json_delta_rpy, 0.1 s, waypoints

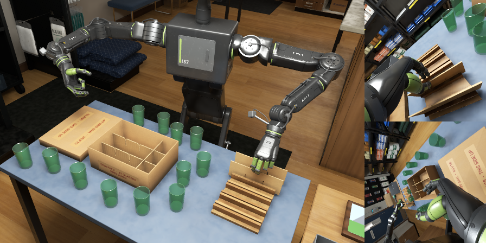R 372 -391 295, 2 100 1, 57 -1 -82, 64, tips 15 7 125, 24 86 125, 6 86 125, -10 40 66, -22 39 59. L 415 356 108, 4 -1 -100, -98 19 -5, 13, tips 15 -33 125, 23 -61 125, 6 -61 125, -10 -40 66, -21 -39 59. Base. Camera 1361 344 981, -77 -24 -60, -32 95 3

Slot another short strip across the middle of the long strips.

{"right": {"position": {"x": 0.6, "y": 0.7, "z": -0.6}, "rotation": {"roll": -0.1, "pitch": 0.2, "yaw": -0.1}, "thumb": {"thumb_x": 0.1, "thumb_y": -0.2, "thumb_z": 0.0}, "index": {"index_x": 0.0, "index_y": -0.1, "index_z": 0.0}, "middle": {"middle_x": 0.0, "middle_y": 0.4, "middle_z": 0.0}, "ring": {"ring_x": -0.1, "ring_y": 0.9, "ring_z": 0.3}, "little": {"little_x": 0.2, "little_y": 0.1, "little_z": 0.0}}, "left": {"position": {"x": -0.7, "y": -0.8, "z": -21.4}, "rotation": {"roll": 0.0, "pitch": 0.4, "yaw": -0.4}, "grip": 0.02, "thumb": {"thumb_x": 0.0, "thumb_y": -6.5, "thumb_z": 0.0}, "index": {"index_x": 0.0, "index_y": 5.0, "index_z": 0.0}, "middle": {"middle_x": 0.0, "middle_y": 6.2, "middle_z": -0.1}, "ring": {"ring_x": 0.0, "ring_y": -0.1, "ring_z": 0.1}, "little": {"little_x": 0.6, "little_y": -0.3, "little_z": -0.1}}, "base": {"forward": -0.9, "left": 0.4, "turn_left": 0.0}}
